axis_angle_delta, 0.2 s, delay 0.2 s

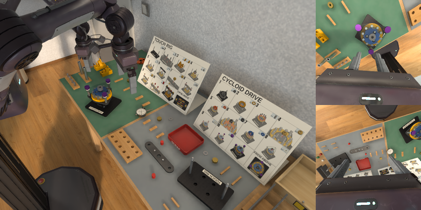R 485 -243 399, 0 0 -100, 0 100 0, 110. L 419 145 250, 0 0 -100, -46 -89 0, 40. Base. Camera 300 -854 869, 33 65 -68, 89 -45 0

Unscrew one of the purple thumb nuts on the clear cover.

right position: 0.0 0.0 0.0
left position: -1.8 0.3 -3.6; rotation: -0.01 -0.01 -1.00 50.6
base: 0.0 0.0 0.0
